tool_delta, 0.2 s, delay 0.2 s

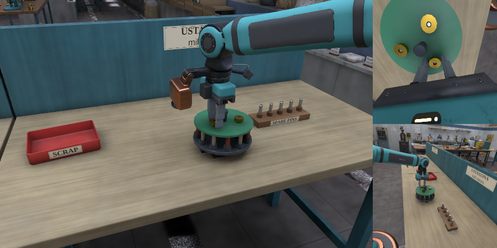R 83 381 720, 0 100 -1, 42 -1 -91, 33. Base. Camera 1294, 0 48 88, 100 0 0

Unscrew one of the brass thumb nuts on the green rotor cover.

R500500500501500623500 B500500500
